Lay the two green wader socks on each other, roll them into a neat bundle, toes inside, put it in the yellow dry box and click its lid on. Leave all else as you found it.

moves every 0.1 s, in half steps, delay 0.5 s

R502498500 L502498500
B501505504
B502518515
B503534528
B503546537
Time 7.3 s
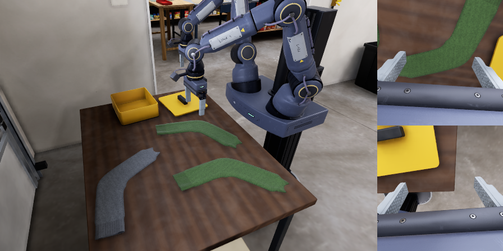C535 R498625564500600500457500590110e558521583 L507624457500600500457500590110e575529447

B503550540
B503547539
B503537532
B502522519
hold
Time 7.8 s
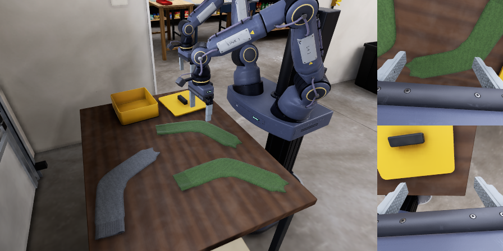C535 R499625548500600500451500587110e558521574 L514624442500600500451500587110e581529438

hold
hold
hold
hold
hold
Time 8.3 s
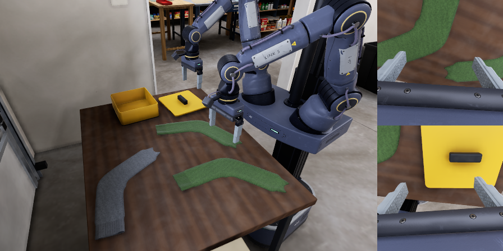C535 R504625517500600500442500582110e560521547 L531624414500600500442500582110e600529416

hold
hold
R501500477500492500500 L511500495500498500500
R499502451500482500490 L520504489500494500490
R496506429500474500500 L527506484500492500500
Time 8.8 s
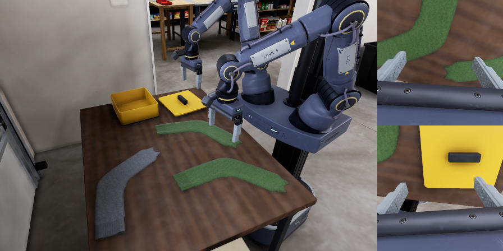C535 R504625518500600500442500582110e560521548 L530624415500600500442500582110e600529416

R495506415500468500482 L532508480500490500482
R495506400500462500500 L538508479500488500500
R495508390500458502473 L542508478500488500473
R494510384499456502500 L544510476500488500500
R494508384498456500492 L543510474500488500489
R494508386500456500500 L544510476500486500500
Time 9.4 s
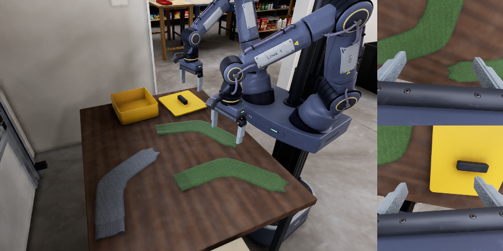C535 R503626508500600500433500574110e555522545 L534625413500600500439500579110e602528415

R494508386500458500492 L544510476500486500492
R494510386498458500500 L544510476500488500500
R493510389498458500491 L542510476500488500492
R493508389498456500500 L542508476500488500500
R494508386498456500492 L544508476500488500492
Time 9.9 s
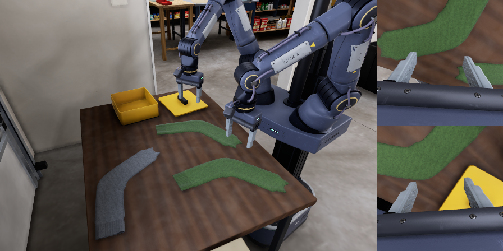C535 R501629479500600500410500543076e540526531 L544628406500600500431500572075e609526413

R494508386500456502500 L544510478500486500500
R493510389500458502492 L542510478500486500492
R493510391498462500500 L542512476498488500500
R494512393498466500500 L540514478500490500497
R493516397498472500500 L539516481500492500500
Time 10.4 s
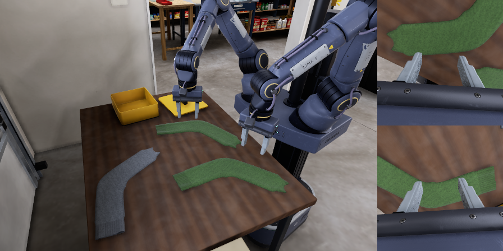C535 R499632448500600500400500504059e527535511 L555631400500600500422500563059e617524412

R494520401498480500500 L538520479500494500500
R492520414499488502500 L533522482
R495520425499494502497 L527522485
R495516442 L522518489
R496512456 L517514492
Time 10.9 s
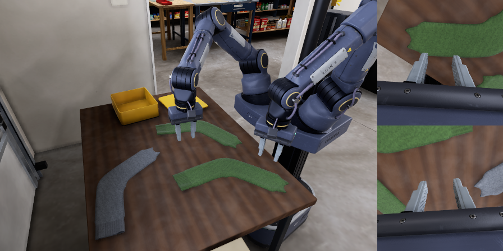C535 R498635417500600501406500466043e522551487 L567634393500600500416500554040e623523411

R499506478 L512508497
hold
hold
hold
hold
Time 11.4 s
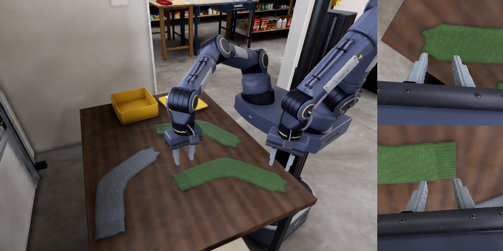C535 R496640394500600501410500455043e526571466 L575640388500600501414499551040e625524408

hold
hold
hold
R501496504 L501496504
hold
R501498504
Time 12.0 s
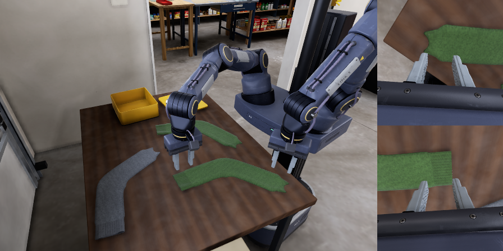C535 R496641391499600500410500456040e528575463 L576641387500600500414500551040e625524408

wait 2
R501514504 L500516502
R501534504 L500534502
R501552504 L500550502
R503556503 L500556502
R501554504 L501554504
R501546504 L501546504
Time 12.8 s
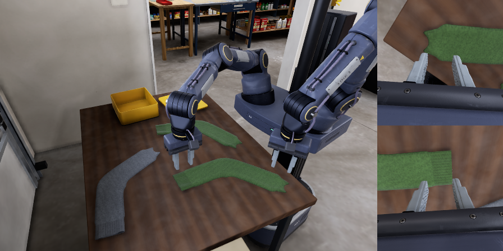C535 R496641391499600500410500456040e528574463 L576641388500600500414500551040e625524408

R501532504 L502534501
R503522503500500500490 L500522502500500500489
R505510503 L497510505
R510502506500500500490 L492502508498500500490
R516502509 L488502509
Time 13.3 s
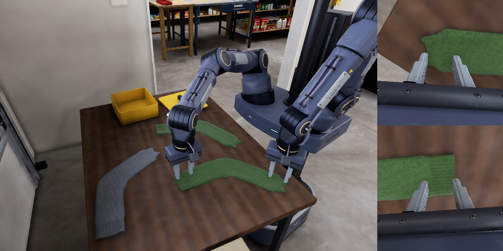C535 R496654392500600500410500456040e526579463 L576654388500600500414500551040e615529404

R517502510 L488500511500500500490
R514502509500500500490 L488500511500500500490
R514502509500500498490 L490502509500500500490
R510500506500500498490 L493500506500500500490
R503500503500500500490 L499500502500500500491
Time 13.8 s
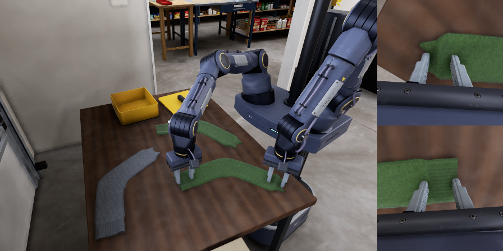C535 R497659392499600500410499456039e526580463 L575660388500600500414500551029e610531402

R501502504502500500490 L499502502500500500490
R503502503502500500490 L500500502500500500490
R503502503500500500490 L502500501500498500495
L500502502500498500495
R500500502500500500494
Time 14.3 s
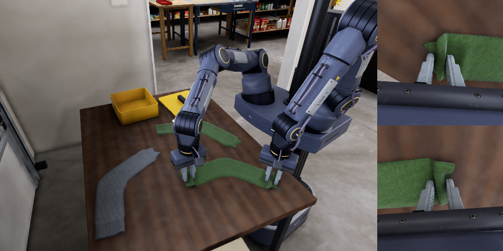C535 R500659394500600500410500456020e525576465 L573659390500600500414500551020e608532403

R500502502500500500495
R500502502500500500495
R500500502500500500495
hold
hold
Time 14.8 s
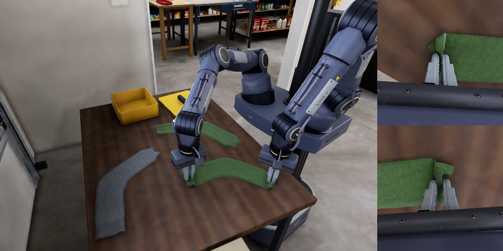C535 R500659394500600500410499456010e525576465 L572660390499600500414499551003e608532403

hold
hold
R500502502500500500490
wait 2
R500480502 L502480501
R501456504 L502456501
R499432506500502500500 L501434506
R498420511 L498422511500502500500
R496412519 L493412516
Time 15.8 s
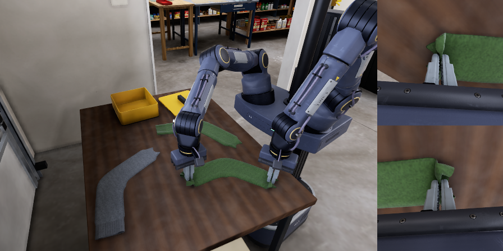C535 R500659394500600500410500456004e525576464 L572660390499600500414499551003e608532403

R495412530500502500500e494454534 L491410523500502498500
R490418547500504500500 L490420535500504498500
R486430563500506500500 L487430548500506500500
R484448573500506498500 L481448560500506500500
R480462583501506498500 L478462567500506500500
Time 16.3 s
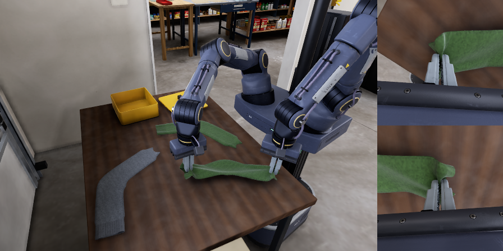C535 R500647395500600500410500457003e526569467 L572647391499600500414499551003e618526408

R476474592502506500500 L476476575500506500500
R477484596500508500500 L475486578500508500500
R478488600500508500500 L473490580500508500500
R478492600500508500500 L473492580500508500500
R478496600500508500500 L475496580500508500500
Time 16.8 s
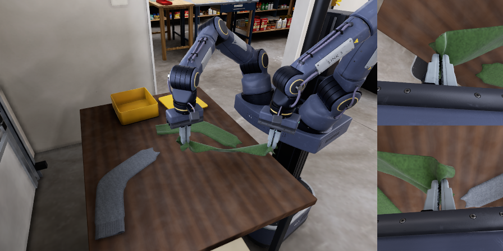C535 R497627408500600500408499460003e524554481 L569627401500600500416500555003e630521415

R478498600500508500500 L475498580500508500500
R478500600502508500500 L473502580502508500500
R479504597502508500500 L473506578502508500500
R477512598500508500500 L475512578500508500500
R477516598500508500500 L473516580500508502500
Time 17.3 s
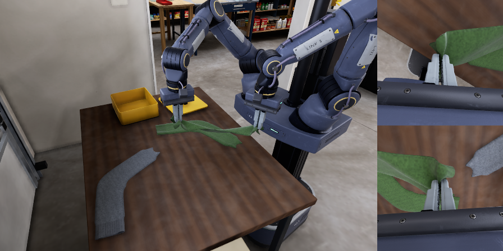C535 R490623434500600500406500466003e522542502 L561622422500600500420500560003e626520419

R481516588500508500500 L476518573500508502500
R484516582500508500500 L478516565500506502500
R487514567502506500500 L484514553500506500500
R489510552502504500500 L487510540
R496504526 L495506522
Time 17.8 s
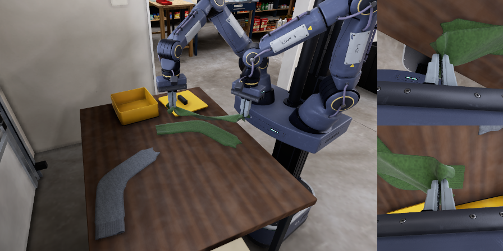C535 R483624461500600500404500473003e525536521 L553624444501600500425501566003e615520426

hold
R504498499
hold
hold
hold
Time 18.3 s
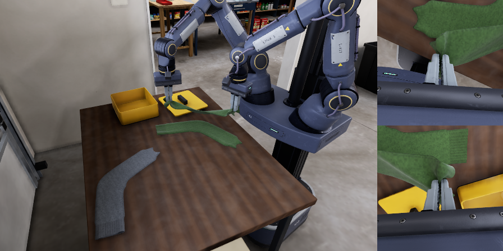C535 R478628481500600500402500479003e527534531 L547628460500600499429501570003e605523434

R501498498 L503498497
hold
R503498497 L503500497
hold
hold
hold
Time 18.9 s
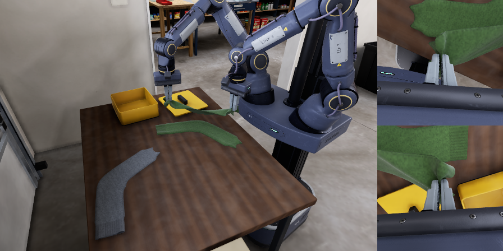C535 R478629482500600500402500479003e527534531 L547629461500600500429500570003e604523434

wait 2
R502510500 L502512500
R502524500 L501526498500502500500
R501538498 L501538494
R501546494 L500544490
R499550486499502502500 L498548484
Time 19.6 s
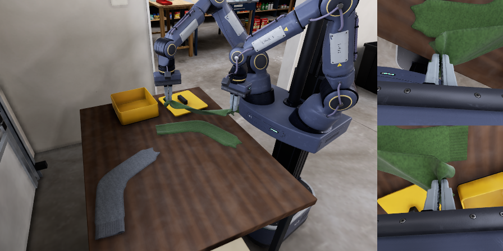C535 R478629482500600500402500479003e527534531 L547629460500600500429500570003e604523434

R496550481 L497552480
R494548475 L494550475
R493548471 L493548471
R493544469500500500500 L493546469
R493540471 L495544470
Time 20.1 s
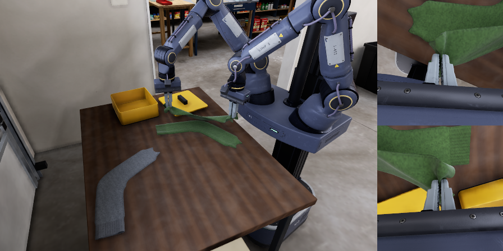C535 R478638481500600500402500479003e524536529 L547638459500600500429501571003e600525435

R495536477 L495538477
R496532482 L496532482
R499524488 L497524488500502502500
R500518492500500500510 L502518491500500502508
R495508495500500500509 L506508492
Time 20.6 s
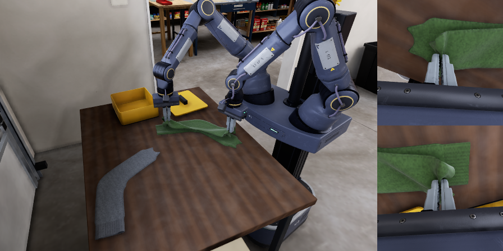C535 R475651473500600500402500480003e516544522 L545652451501600500429501571003e590531434

R491500498500500500529 L508500492500500500528
R487500499 L512500489
R483500498500500500531 L515500486500500500519
R485498497 L515500486
R489498496 L512500491
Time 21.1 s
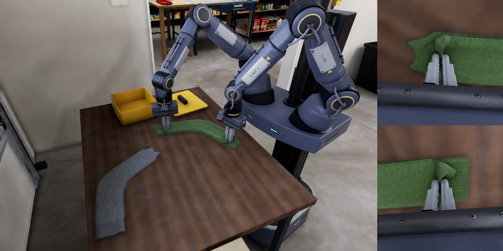C535 R474659469500600500402500480003e512550517 L544659448500600500429500571004e585535432

hold
L503500497
hold
hold
hold
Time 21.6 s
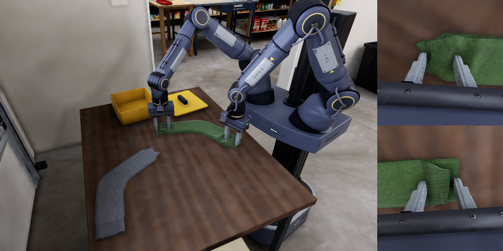C535 R470659469500600500402500480044e510552516 L546659445500600500429500571044e586534431

R502482500 L502482500
R504464499 L503462497
R511448495 L509444488
R521436493 L514432472
R534430488500502502500 L524426451
R546432485500506502500 L532426435
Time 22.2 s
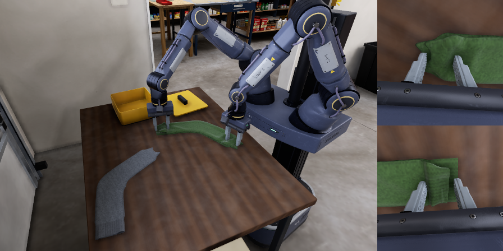C535 R469658469500600500402500480044e510552516 L547659444500600500429500571044e587534430

R563440479500512500500e537462508 L540430415
R576456474500518500500e535466502 L546438399
R586472472502526501500 L550448388
R591484469503536503500 L552458385
R593496468501542504500 L554466385
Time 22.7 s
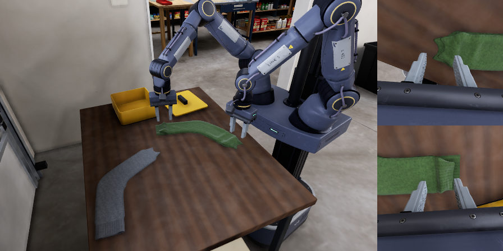C535 R475643467499600500402499481044e516544518 L551642436500600500429500571043e600526425

R596502470501546504500 L555470383
R594504470501546504500 L552472385
R598504469501548504503 L551472384
R596504470500548502500 L549474392
R598504469500548502500 L545474401
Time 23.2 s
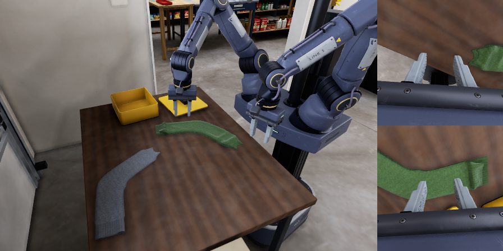C535 R494635460498600501400498501044e527534518 L562628411500600500429499571043e624521415

R594508470501542504500 L535480422
R594514470501538504500 L527484440
R582520475500530502500 L516492470
R573522477500522500500 L504496491
R558522483500512500500
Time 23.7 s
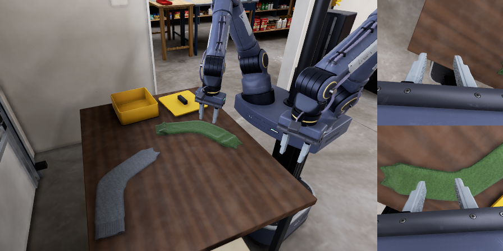C535 R522636451495600504412494547047e537528509 L578620377500600501429499571043e636522411

R544520488
R525512494
hold
hold
hold
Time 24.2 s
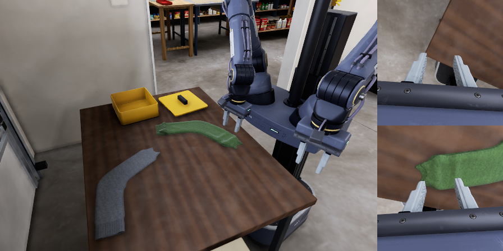C535 R545641444494600507429491570047e547527497 L582617366500600500429500571043e637522409

hold
hold
R499500502 L499498504
L499498506
hold
hold
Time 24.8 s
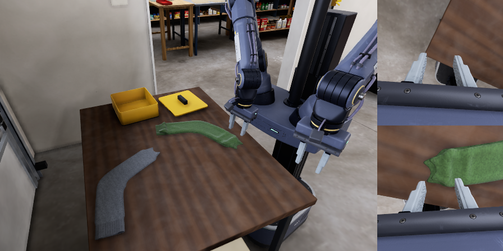C535 R549643442494600507430491570047e549528493 L582617366500600500429500571043e637522409

R501498504
hold
R500510502
R501532498498502500500
R503552495
R503562495
R501558498500500500500
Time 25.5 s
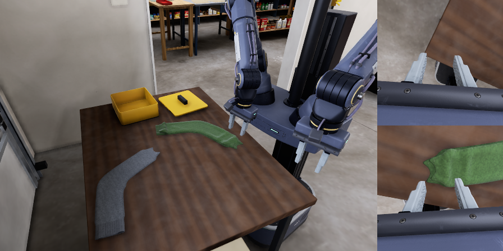C535 R549643442494600507430491570047e549528493 L582617367500600500429500571043e637522409

R500540500
R500524502
hold
hold
R500500502500500500480
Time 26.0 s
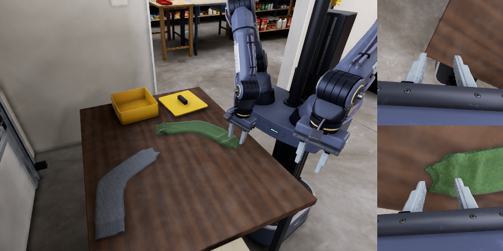C535 R549653441494600506430491571047e548532485 L582617367500600500429500571043e637522409

hold
hold
R499500504
hold
R500500502
R497500505500500500490
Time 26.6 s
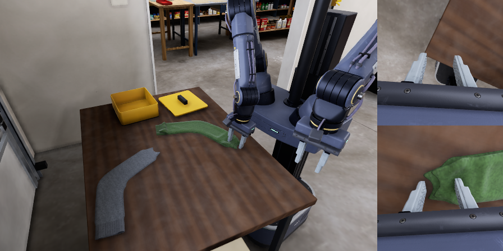C535 R549659441494600506430491571047e548535480 L582617367500600500429500571043e637522409

R493502512500500500490
R488502517500500500491
R484500520
R485500516
hold
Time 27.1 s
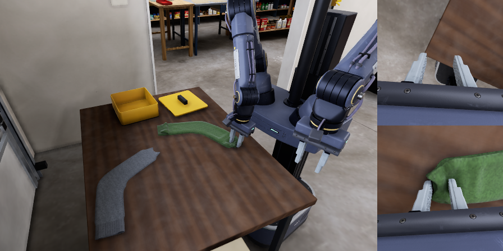C535 R549659441494600506430491571027e548535480 L582617367500600500429500571043e637522409

R499502504
R501502504500500500495
hold
hold
hold
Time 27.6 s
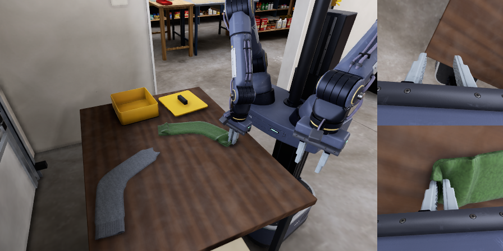C535 R546659444494600507430491571008e546535483 L582617367500600500429500571043e637522409

hold
R499490504492500494500
R496480507485500487500
R492472510479500478500
R489470515473500471500
R484476520465500465500
R481484523460500462500e415528620
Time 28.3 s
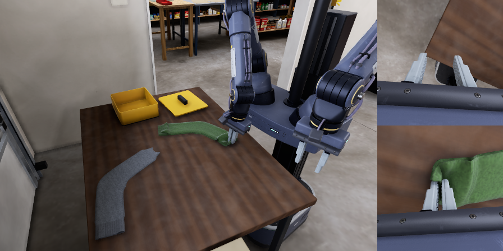C535 R546659445493600507430491571005e546535483 L582617367500600500429500571043e637522409

R479496523461500464500
R480508521466500469500
R483514516474500477500
R486514511482500484515
R494508508
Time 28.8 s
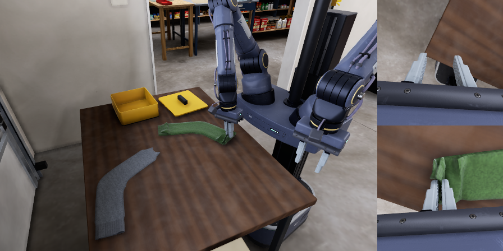C535 R543653448515598485432521570005e531534504 L582617367500600500429500571043e637522409

R501502504498500499500
R502500501
hold
hold
R501500504
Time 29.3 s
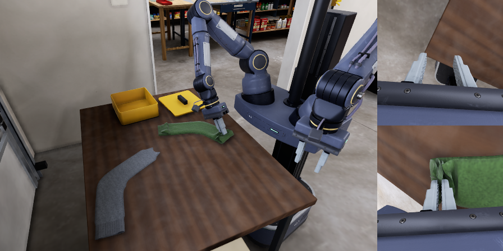C535 R538654452538584461441554560005e513548529 L582617367500600500429500571043e637522409

R494496510
R486492518
R479482523505500503500
R477474526508500508500
R482466521516500517500
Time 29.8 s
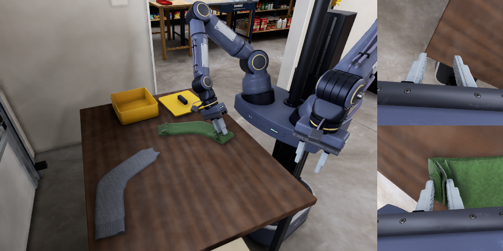C535 R538655452540582459442557559020e512549530 L582617367500600500429500571043e637522409

R491462514526500523511
R504464499534498531500e563438444
R515470486540498538527e557452427
R523480476542500542500e555466407
R526486471540502540518e552480396
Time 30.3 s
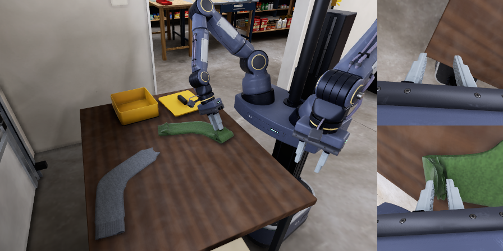C535 R533651458536586463440552561020e516545533 L582617367500600500429500571043e637522409

R527492473532502534500e543492402
R522496479527500527500
R514498489516500515500
hold
hold
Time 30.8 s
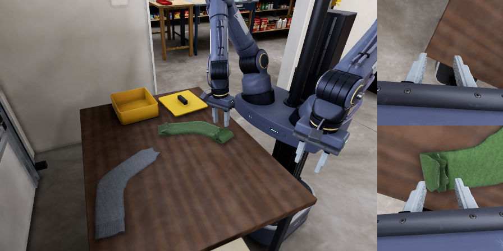C535 R536643455505600495430507571052e532531517 L582617367500600500429500571043e637522409

hold
R504522501498502500500
R506546499
R505560497500504500500
R503560497
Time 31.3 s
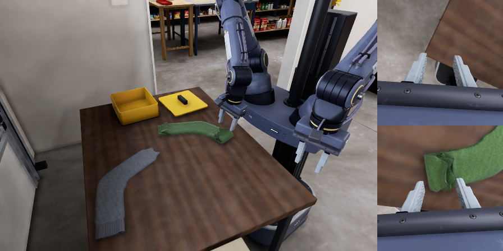C535 R539643451489599512431484570052e540530500 L582617367500600500429500571043e637522409

R502548501
R503532503
R503514503
hold
R500500502
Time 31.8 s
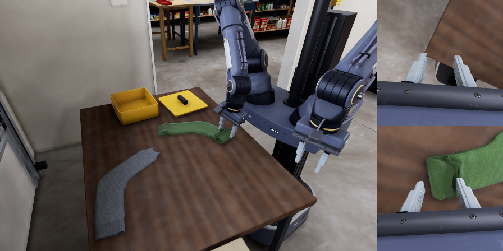C535 R540653450489599512433484572052e539533493 L582617367500600500429500571043e637522409

R500500502500500500485
hold
R499500502
hold
hold
hold
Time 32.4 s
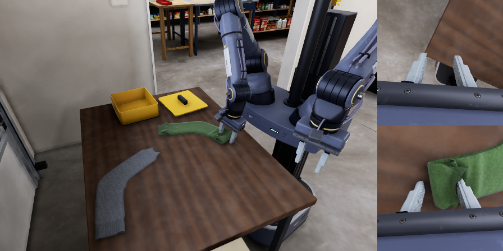C535 R541659450489599511433484572052e538537488 L582617367500600500429500571043e637522409

R500500502500500500490
R496500507500500500490
R492502510500500500490
R489502515498500500490
R489502515498500500490
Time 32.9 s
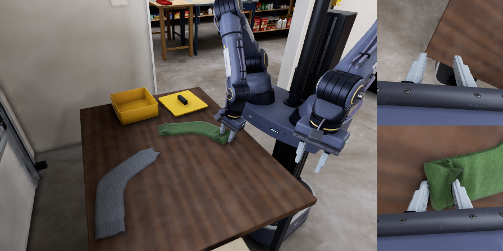C535 R540659450489599512433484572037e538537488 L582617367500600500429500571043e637522409

R488502517
R489502515
R494502510500500500491
hold
hold
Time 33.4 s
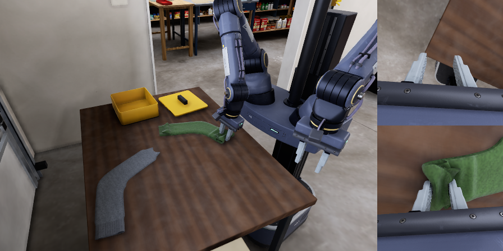C535 R539659452489599511433484572027e537536489 L582617367500600500429500571043e637522409

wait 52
R499492504495500495500
R497482507489500488500
R493474512484500483495
R489468513477500479500
R486468518471500474500
